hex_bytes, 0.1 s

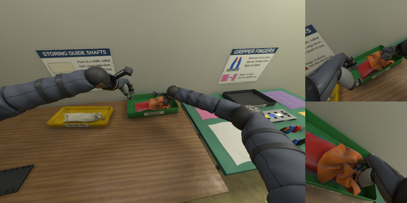R 95 483 580, 0 100 7, -1 -7 100, 0, tips 17 45 120, 21 59 124, 4 61 123, -13 60 122, -28 62 110. L -113 308 453, 33 93 15, 6 14 -99, 34, tips 15 -22 124, 21 -71 125, 4 -71 125, -12 -72 122, -28 -74 109. Base. Head -3 38. Camera 1380, 0 61 79, 100 0 0

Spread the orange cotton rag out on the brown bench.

8067F9800800800800FFF800800800800800800800800800800800800800800800800800800800800800A5B800800800800800800800800800800800800800800800800800800800800
